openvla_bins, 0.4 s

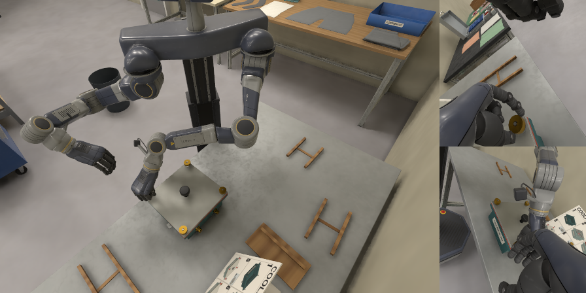R -432 71 855, 5 65 76, 100 0 -6, 40, tips 15 19 124, 21 74 126, 4 74 125, -13 75 122, -28 76 109. L -284 188 896, 5 65 76, 61 -62 49, 6, tips -2 -31 124, 31 -59 126, 7 -44 69, -10 -42 62, -21 -41 56. Base. Camera 916, -5 -65 -76

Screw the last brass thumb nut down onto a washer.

128 128 128 128 128 128 106 128 128 128 128 128 128 128 128 128 128 128 128 128 128 128 128 128 128 128 128 128 53 141 135 128 116 121 128 128 128 128 128 128 128 128 128 128 128 128 128
